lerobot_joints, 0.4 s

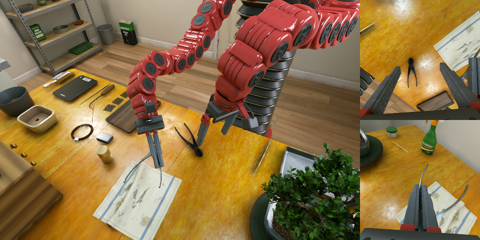R joints 11 19 -3 13 39 -25 124, 819 -58 186, 55 59 -59, 75 -65 6, 3. L joints 32 32 -25 4 15 -35 -96, 692 51 239, 3 -19 -98, 88 -46 12, 80. Torso joints 670. Camera 1035 184 679, -57 -41 -71, -52 85 -7
{"right_j1.pos": 11.3, "right_j2.pos": 19.2, "right_j3.pos": -3.2, "right_j4.pos": 13.1, "right_j5.pos": 38.7, "right_j6.pos": -25.2, "right_j7.pos": 124.2, "right_grip.pos": 4, "left_j1.pos": 31.9, "left_j2.pos": 31.8, "left_j3.pos": -25.0, "left_j4.pos": 4.1, "left_j5.pos": 14.5, "left_j6.pos": -34.7, "left_j7.pos": -95.6, "left_grip.pos": 100, "t1.pos": 669.7}

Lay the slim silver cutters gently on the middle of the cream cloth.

{"right_j1.pos": 3.4, "right_j2.pos": 22.1, "right_j3.pos": -0.2, "right_j4.pos": 10.9, "right_j5.pos": 26.6, "right_j6.pos": -22.4, "right_j7.pos": 144.8, "right_grip.pos": 0, "left_j1.pos": 32.0, "left_j2.pos": 31.8, "left_j3.pos": -25.1, "left_j4.pos": 4.2, "left_j5.pos": 14.5, "left_j6.pos": -34.7, "left_j7.pos": -95.6, "left_grip.pos": 100, "t1.pos": 669.7}
